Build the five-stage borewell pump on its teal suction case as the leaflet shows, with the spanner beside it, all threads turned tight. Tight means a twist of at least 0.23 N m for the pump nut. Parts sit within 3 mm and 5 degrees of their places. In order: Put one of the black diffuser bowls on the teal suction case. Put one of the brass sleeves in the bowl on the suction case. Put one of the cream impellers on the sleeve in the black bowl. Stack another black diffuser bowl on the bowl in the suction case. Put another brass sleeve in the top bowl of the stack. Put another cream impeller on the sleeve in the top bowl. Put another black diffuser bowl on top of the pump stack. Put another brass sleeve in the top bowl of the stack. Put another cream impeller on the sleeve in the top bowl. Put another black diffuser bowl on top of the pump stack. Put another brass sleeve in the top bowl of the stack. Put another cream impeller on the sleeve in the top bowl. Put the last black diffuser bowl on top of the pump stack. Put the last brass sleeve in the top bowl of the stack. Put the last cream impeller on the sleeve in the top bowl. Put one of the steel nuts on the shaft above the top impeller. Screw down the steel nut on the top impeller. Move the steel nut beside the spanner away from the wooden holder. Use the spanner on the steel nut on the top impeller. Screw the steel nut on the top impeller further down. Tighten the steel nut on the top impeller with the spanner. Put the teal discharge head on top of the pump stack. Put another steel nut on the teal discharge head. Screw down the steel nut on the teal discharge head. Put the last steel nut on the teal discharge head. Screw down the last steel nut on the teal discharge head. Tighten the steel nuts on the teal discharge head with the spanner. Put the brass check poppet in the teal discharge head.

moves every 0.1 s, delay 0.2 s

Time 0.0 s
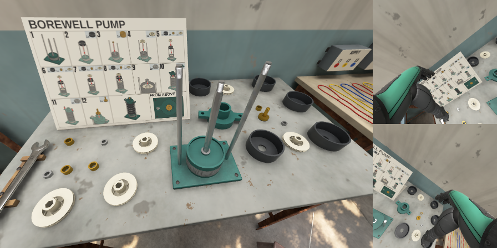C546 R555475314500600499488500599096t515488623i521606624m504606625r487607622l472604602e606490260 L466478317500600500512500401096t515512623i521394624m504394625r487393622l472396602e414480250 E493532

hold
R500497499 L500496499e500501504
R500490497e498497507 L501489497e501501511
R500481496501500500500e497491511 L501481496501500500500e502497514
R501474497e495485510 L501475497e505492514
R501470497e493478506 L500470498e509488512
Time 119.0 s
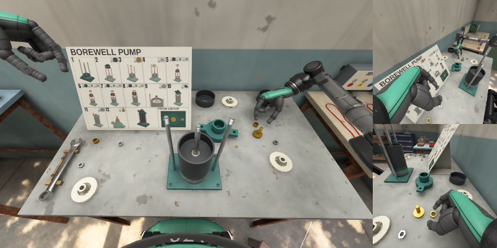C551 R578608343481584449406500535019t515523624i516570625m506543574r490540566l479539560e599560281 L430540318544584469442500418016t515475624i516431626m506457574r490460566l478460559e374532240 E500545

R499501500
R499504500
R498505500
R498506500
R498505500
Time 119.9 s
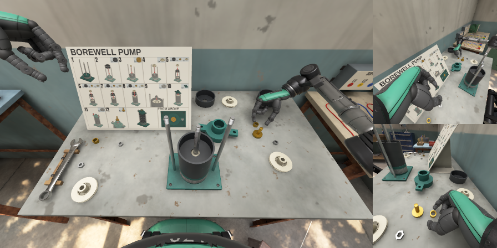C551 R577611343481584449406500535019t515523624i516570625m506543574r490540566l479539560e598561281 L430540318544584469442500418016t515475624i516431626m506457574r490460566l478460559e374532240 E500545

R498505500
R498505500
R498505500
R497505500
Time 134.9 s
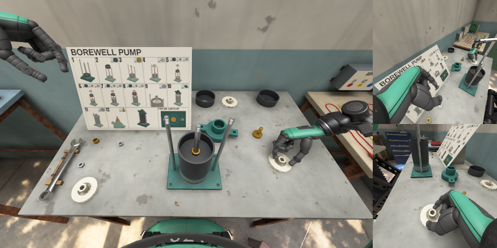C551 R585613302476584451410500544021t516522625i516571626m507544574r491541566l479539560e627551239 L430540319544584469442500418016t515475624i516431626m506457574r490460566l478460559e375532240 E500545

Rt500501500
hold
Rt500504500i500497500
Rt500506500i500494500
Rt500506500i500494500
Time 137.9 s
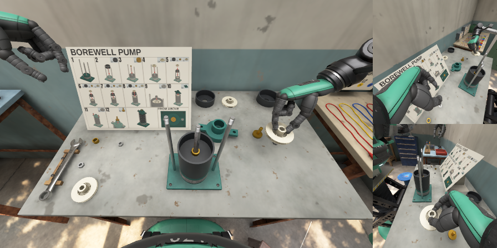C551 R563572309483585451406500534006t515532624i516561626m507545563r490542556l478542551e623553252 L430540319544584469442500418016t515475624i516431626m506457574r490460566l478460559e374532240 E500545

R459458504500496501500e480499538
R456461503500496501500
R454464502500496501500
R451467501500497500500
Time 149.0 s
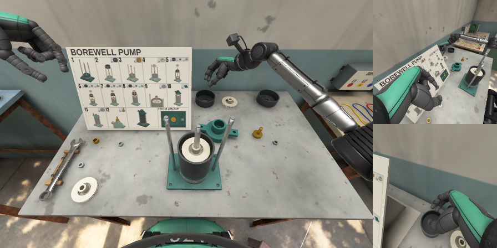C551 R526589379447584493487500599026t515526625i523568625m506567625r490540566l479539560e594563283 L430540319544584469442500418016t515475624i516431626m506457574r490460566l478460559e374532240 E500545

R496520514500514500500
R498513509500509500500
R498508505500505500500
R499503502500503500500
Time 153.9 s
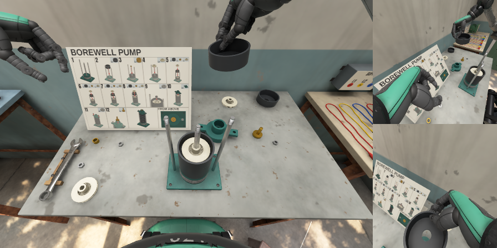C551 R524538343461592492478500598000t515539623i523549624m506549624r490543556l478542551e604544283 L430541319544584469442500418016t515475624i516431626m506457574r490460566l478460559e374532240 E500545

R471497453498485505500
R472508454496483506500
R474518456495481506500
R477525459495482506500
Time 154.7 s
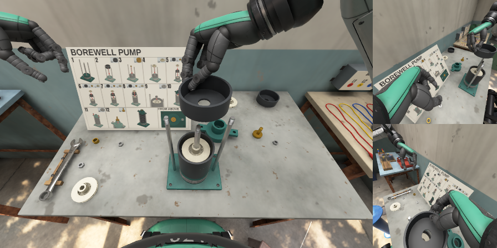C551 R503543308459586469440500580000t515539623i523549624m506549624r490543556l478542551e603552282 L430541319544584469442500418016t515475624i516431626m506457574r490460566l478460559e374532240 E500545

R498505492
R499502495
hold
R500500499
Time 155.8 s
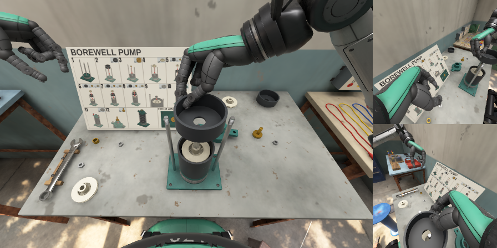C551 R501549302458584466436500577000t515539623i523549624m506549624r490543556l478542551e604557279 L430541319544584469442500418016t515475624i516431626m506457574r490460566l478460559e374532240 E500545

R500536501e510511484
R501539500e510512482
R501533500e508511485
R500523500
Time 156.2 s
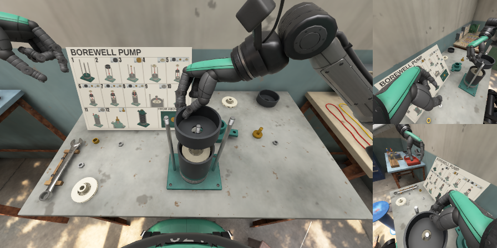C551 R501561304459584465436501577000t515539623i523549624m506549624r490543556l478542551e607562273 L430541319544584469442500418016t515475624i516431626m506457574r490460566l478460559e374532240 E500545

R500513500
R500507500
R500503500
R500502500
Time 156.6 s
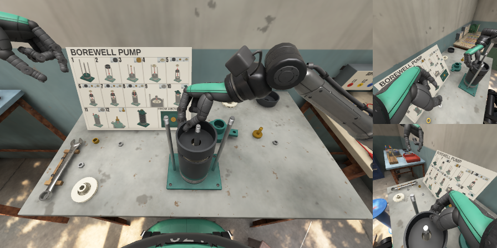C551 R501569304459584465436501577000t515539623i523549624m506549624r490543556l478542551e608564270 L430540319544584469442500418016t515475624i516431626m506457574r490460566l478460559e374532240 E500545

hold
hold
hold
R501500500
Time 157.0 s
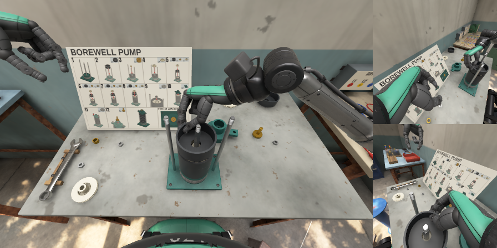C551 R501571304459584465436501577000t515539623i523549624m506549624r490543556l478542551e608565270 L430540319544584469442500418016t515475624i516431626m506457574r490460566l478460559e374532240 E500545

R502502500
R502503500
R500503500
R500501500501500500500
R500500500502500501500
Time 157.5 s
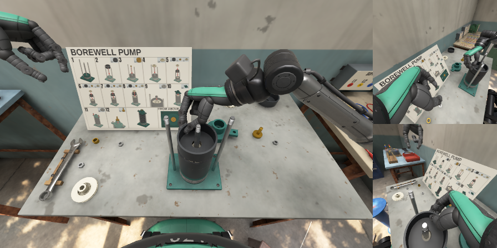C551 R501572304459584465436501577000t515539623i523549624m506549624r490543556l478542551e608565269 L430540319544584469442500418016t515475624i516431626m506457574r490460566l478460559e374532240 E500545

R500500500503500501500
R500501499503500501500
R501502499
R501503499
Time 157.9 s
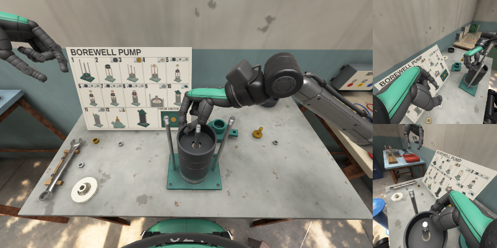C551 R501572304458585468436497577000t515539623i523549624m506549624r490543556l478542551e609565268 L430540319544584469442500418016t515475624i516431626m506457574r490460566l478460559e374532240 E500545

R500505499t507548465
R500499500
hold
hold
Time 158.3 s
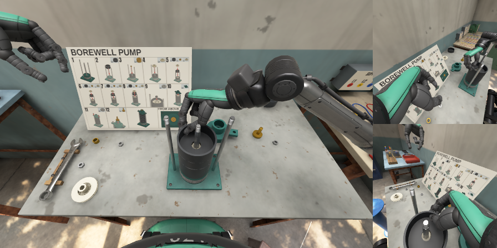C551 R501573304457585469436496577000t516539623i523549624m506549624r490543556l478542551e609565268 L430540319544584469442500418016t515475624i516431626m506457574r490460566l478460559e374532240 E500545

hold
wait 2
Rt503533483i495483491m498483489
R500500500t500506498i499497499m500497499
Rt500499500i500501500m500501500
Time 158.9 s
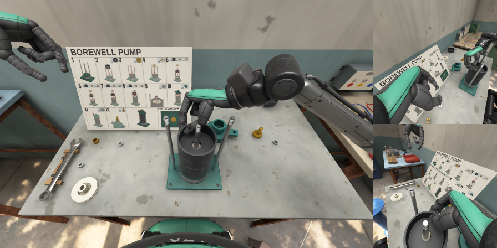C551 R501572304458585469436497577000t515539623i523549624m506549624r490543556l478542551e609565268 L430540319544584469442500418016t515475624i516431626m506457574r490460566l478460559e374532240 E500545

Rt500499500i500501500m500501500
Rt500499499i500502499m500502499
Rt500499499i500502499m500502499
Rt500494500i501510500m500511500r500499502l500499502
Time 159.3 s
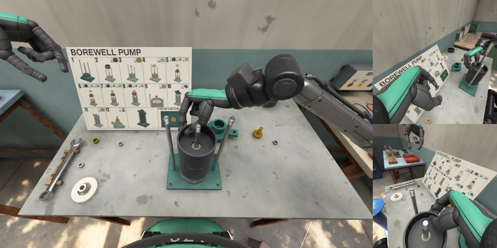C551 R501572304458585468436497577001t516535624i524551625m506551625r490543556l478542551e609565268 L430540319544584469442500418016t515475624i516431626m506457574r490460566l478460559e374532240 E500545

Ri500509501r500499504l500499503
Rt500497501i500507501m500507501r501497505l501497504
Rt500500501r500499506l501499505
hold
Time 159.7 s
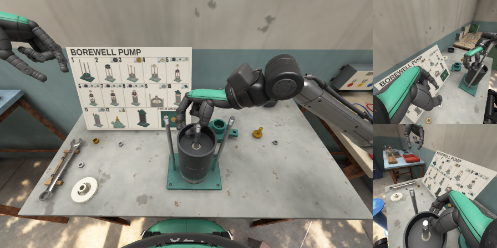C551 R501572304458585468436497577015t515530623i524560625m506561624r490541559l478541553e609565268 L430540319544584469442500418016t515475624i516431626m506457574r490460566l478460559e374532240 E500545

Ri500501500r500501503l500500503
Rr500500502
Rr500500502l500500502
hold
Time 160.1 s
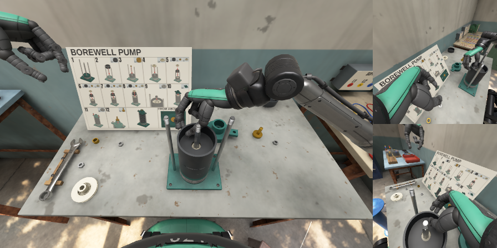C551 R501572304458585468436497577016t516531624i524562625m506562625r490540565l478539558e609565268 L430540319544584469442500418016t515475624i516431626m506457574r490460566l478460559e374532240 E500545

R500496499 L499503500t500502500i499498500
R500488499 L497511500500499501500
R504479501 L494522499501497501500
R513475505500501500500 L491534498501495502500
R524475509 L489544497501494502500
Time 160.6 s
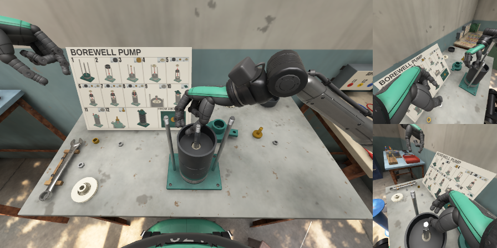C551 R501569304458585468436497577016t516531624i524562625m506562625r490541566l478539559e609565268 L429543319544584469443499418019t514477624i515429626m506457574r490460566l478460559e374532239 E500545

R538477513499502500500 L490550497501494502500
R547479515499502500500 L492552496501494500500
R553481513499502499500 L495553493500494498500
R554483510 L496554493499493497500
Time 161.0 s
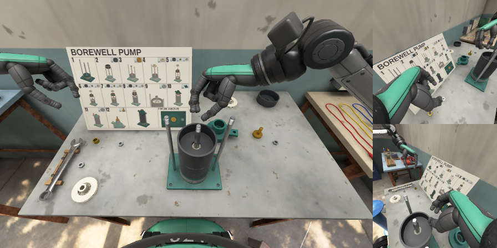C551 R513560308457585469438497578016t516531624i524562625m506562625r490541566l478539559e613559267 L425562318544586474450499414019t514477624i515429626m506457574r490460566l478460559e374528230 E500545

R554485508500501499500 L493554495498493497500
R554487507500501499500 L489553499499494498500
R555487507500501498500 L485551502500495500500
R555486507499501499500 L483548504500495501500
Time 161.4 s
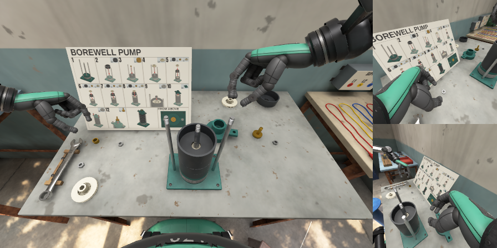C551 R535553312457585470440497580016t516531624i524562625m506562625r490541566l478539559e622552255 L423584316550583476458500409019t514477624i515429626m506457574r490460566l478460559e374526226 E500545

R555484508499502500500e510477476 L483543505500495502500
R553483508e507478482 L486535505
R551483508498501500500 L490524503501498501500
R545484507498501500500 L493514502
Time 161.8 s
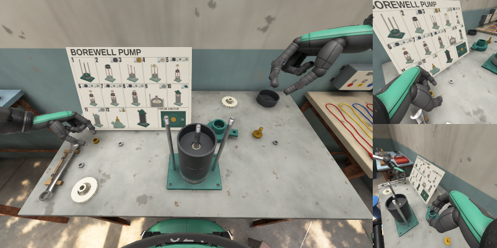C551 R557547315456585471442498581016t516531624i524562625m506562625r490541566l478539559e628542243 L416603318551583480464499407019t514477624i515429626m506457574r490460566l478460559e373530229 E500545

R534488505 L497507501
R522492503499501500500 L499504501
R510497501 L499502500
L499501500
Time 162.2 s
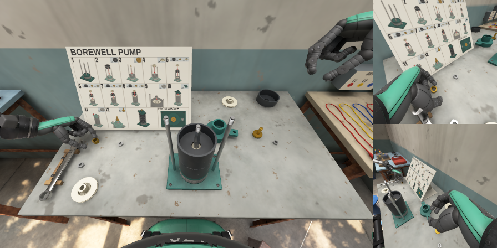C551 R574541318456584470443499582016t516531624i524562625m506562625r490541566l478539559e629538241 L414608319551584481465500406019t514477624i515429626m506457574r490460566l478460559e373533231 E500545

R499500500 L499500500
hold
hold
hold
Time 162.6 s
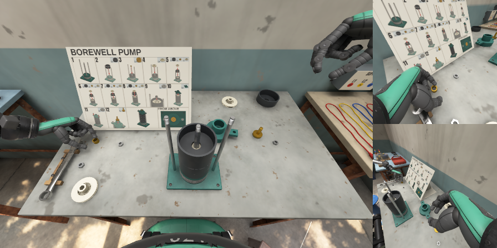C551 R575540318455584469443500582016t516531624i524562625m506562625r490541566l478539559e629538241 L414609319551584481465500406019t514477624i515429626m506457574r490460566l478460559e374533232 E500545

L500500501
L500501502500499500500
L499502504
L499503505
L500503505
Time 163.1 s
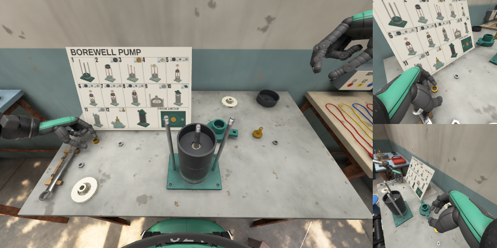C551 R575540318456584469443500582016t516531624i524562625m506562625r490541566l478539559e629538241 L414609320551584481466500406019t514477624i515429626m506457574r490460566l478460559e373533232 E500545

L500503504
L500503504
L500504503
L501504503
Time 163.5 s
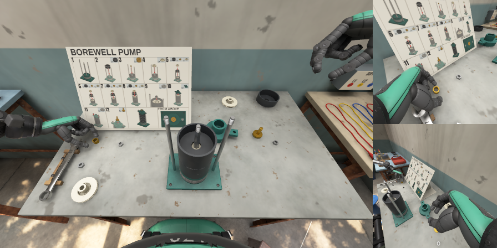C551 R575540318456584469443500582016t516531624i524562625m506562625r490541566l478539559e629538241 L413610322551584481466500406019t514477624i515429626m506457574r490460566l478460559e374535233 E500545

L501505502
L501505502
L501505502
L501505502
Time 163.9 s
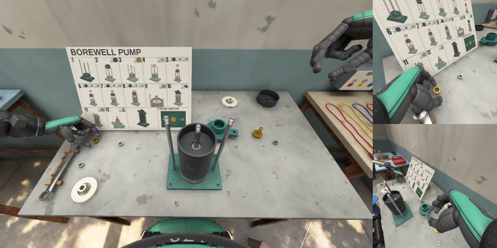C551 R575540318456584469443500582016t516531624i524562625m506562625r490541566l478539559e629538241 L414612323551584481466500406019t514477624i515429626m506457574r490460566l478460559e374537235 E500545

L501505502
L501505502
L500499499i500499500
hold
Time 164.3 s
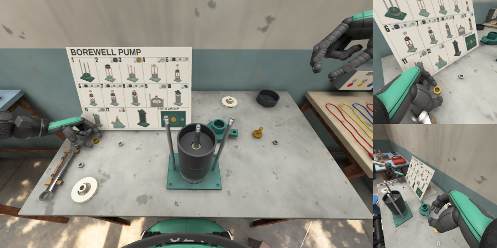C551 R575540318455584469443500582016t516531624i524562625m506562625r490541566l478539559e629538241 L414614324551584481466500406019t515478624i515430625m506457574r490460566l478460559e374538236 E500545

hold
L500500500
hold
hold
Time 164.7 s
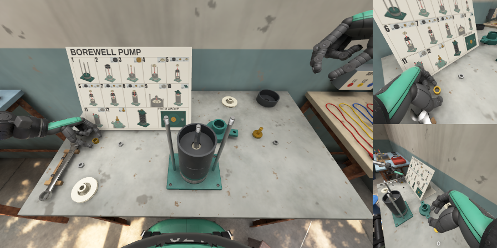C551 R575540318456584469443500582016t516531624i524562625m506562625r490541566l478539559e629538241 L414614323551584481466500406019t515477624i515429625m506457574r490460566l478460559e374538236 E500545

Lt500496500i500505500
Lt500495500
Li500506500
Lt500496500i500506500
Lt500496500i500506500
Lt500496500i500506500
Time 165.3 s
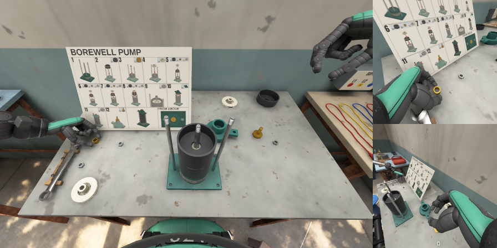C551 R575540318456584469443500582016t516531624i524562625m506562625r490541566l478539559e629538241 L414614323551584481466500406012t515473624i515434626m506457574r490460566l478460559e374538236 E500545

Lt500498500i500504499
Lt501491497i502510496m500500498r500500498l500500499
Lt502484495i503516494m500500497r500500497l501500497
Lt501486496i502513496m500500497r500500497
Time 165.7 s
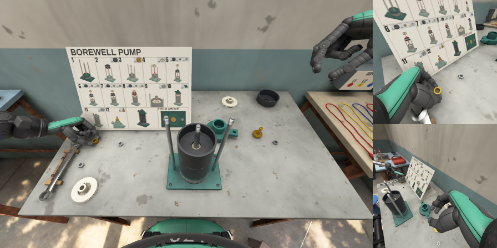C551 R575540318456584469443500582016t516531624i524562625m506562625r490541566l478539559e629538241 L414614323551584481466500406009t515471625i515438626m506457574r490460566l478460559e374538236 E500545

Lt501492498i501507498m500500497r500500497l501499498
Lm500500497r500500497l500500498
Li501507498m500500497r500500497l500500498
Lm500500497r500500497l500500498
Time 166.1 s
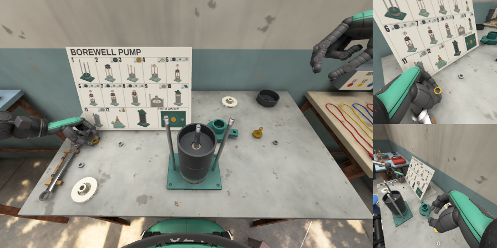C551 R575540318456584469443500582016t516531624i524562625m506562625r490541566l478539559e629538241 L414614323551584481466500406007t515470624i516440625m506456571r490460563l479460556e374538236 E500545

hold
L501497500m500500497r500499497l500499498
L503489500
L510481498500502500500m500500497l500499498
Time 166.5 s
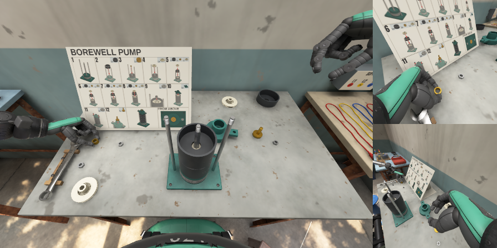C551 R575540318456584469443500582016t516531624i524562625m506562625r490541566l478539559e629538241 L414614323551584481466500406008t515470624i516439625m507456567r490460559l479460554e374538236 E500545

L523475495500506500500m500499498r499499499
L534473492500510500500
L542471491500512500500m500499499r500498499
L545470491500512500500t501490497i502510497
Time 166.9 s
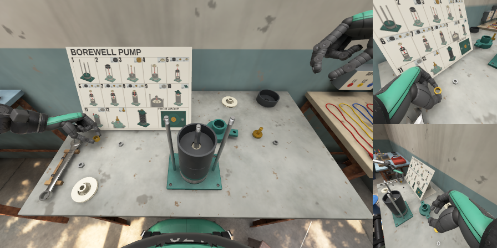C551 R575540318456584469443500582016t516531624i524562625m506562625r490541566l478539559e629538241 L420606322550584479461500408008t515470624i516439625m507456564r490459557l478459551e374536234 E500545

L547470491500512500500t501488496i502512496r500499499
L547469491500512499500t501486496i502514495
L547469491500512499500t501485495i502516494
L547469491499512499500t502483495i503517494
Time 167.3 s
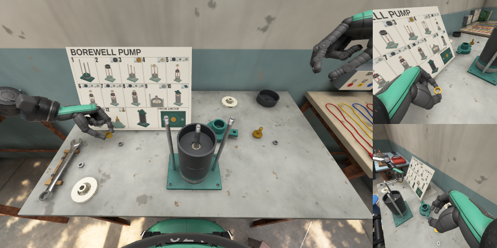C551 R575540318456584469443500582016t516531624i524562625m506562625r490541566l478539559e629538241 L438594318545584471446500416008t515470624i516439625m507455563r490457556l478459551e374535236 E500545

L547470491499512499500
L547470491499512499500
L547470491499512499500t502485495i502515494
L547470491499512499500t501491498i501510497e513510535
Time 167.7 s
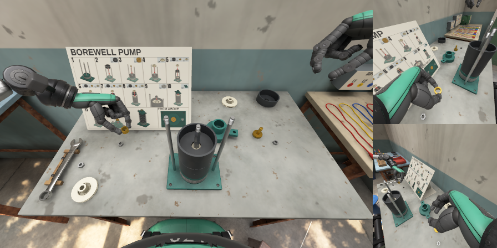C551 R575540318456584469443500582016t516531624i524562625m506562625r490541566l478539559e629538241 L457582314540584463433500426007t515469624i516440625m507455563r490457556l478459551e375540243 E500545

L548470491500512499500t501494499i500507498e516510537
L548470490500512499500t501493498e520508540
L547470489500512499500i501507498
L546469489500512500500
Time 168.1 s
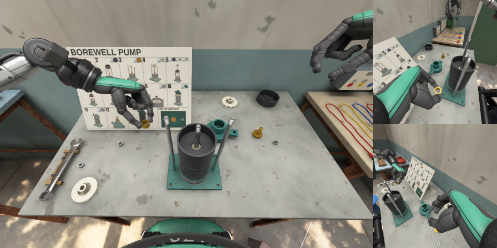C551 R575540318456584469443500582016t516531624i524562625m506562625r490541566l478539559e629538241 L476570310534583456421500439008t515470624i516439625m507455563r490457556l478459551e381545257 E500545

L546469488501513500500
L545470488501513500500
L541472488501512500500
L533478489501510500500
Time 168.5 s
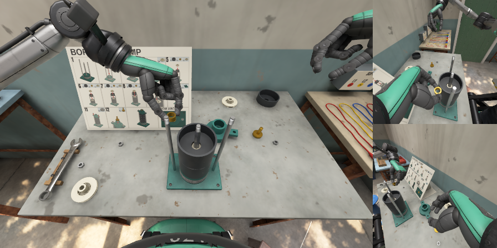C551 R575540318456584469443500582016t516531624i524562625m506562625r490541566l478539559e629538241 L495557305525584451411500454008t515470624i516439625m507455563r490457556l478459551e392546274 E500545

L521487489500506500500
L511495490500503500500e507495506
L504499492
L501500495
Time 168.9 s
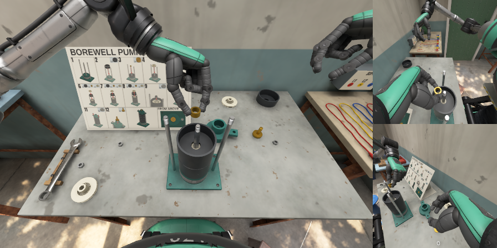C551 R575540318455584469443500582016t516531624i524562625m506562625r490541566l478539559e629538241 L507550300518584449406499465008t515470624i516439625m507455563r490457556l478459551e404544286 E500545

L500501497
L500501499
hold
hold
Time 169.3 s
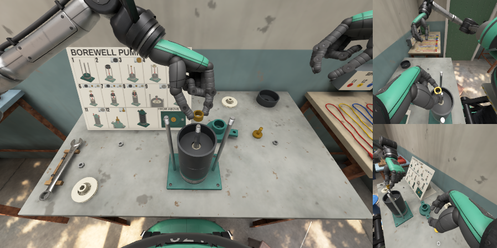C551 R575540318456584469443500582016t516531624i524562625m506562625r490541566l478539559e629538241 L507550299518584449406500465008t515470624i516439625m507455563r490457556l478459551e404544286 E500545

hold
L499500499
L500501497
L500502496
L500503495
L500503495
